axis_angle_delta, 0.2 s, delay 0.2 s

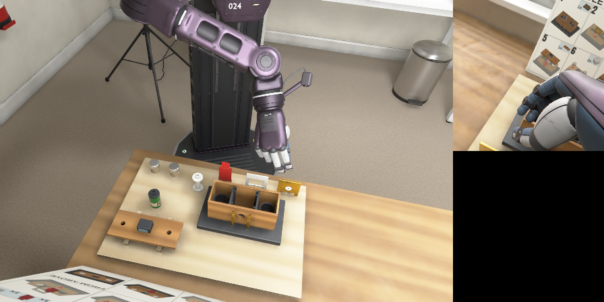R 625 -42 141, 16 36 -92, 91 -42 0, 14, tips 13 26 104, 20 52 105, 5 52 105, -8 34 55, -18 33 50. Camera 1034 -285 649, -66 18 -73, 23 97 4

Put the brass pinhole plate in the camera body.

position: -0.7 1.7 -6.4; rotation: 0.12 -0.33 0.93 0.6; gripper: 1.4; thumb: 0.0 0.0 0.0; index: 0.0 0.0 0.0; middle: 0.0 0.0 0.0; ring: 0.0 0.0 0.0; little: 0.0 0.0 0.0
